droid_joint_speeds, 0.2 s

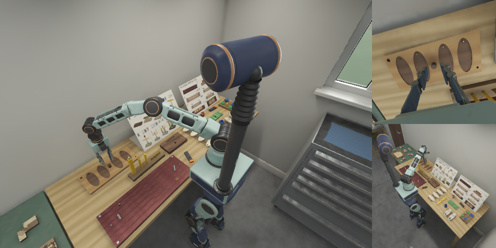R joints -23 67 30 52 -30 67 47, 575 389 79, 0 0 -100, 2 -100 0, 40. Torso joints 434. Base. Camera -233 562 942, 51 -57 -65, -74 -67 0

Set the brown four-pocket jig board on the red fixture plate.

[0.04, 0.11, 0.13, 0.05, -0.18, -0.08, 0.07, 0.71, -0.002, 0.000, 0.000, 0.00]
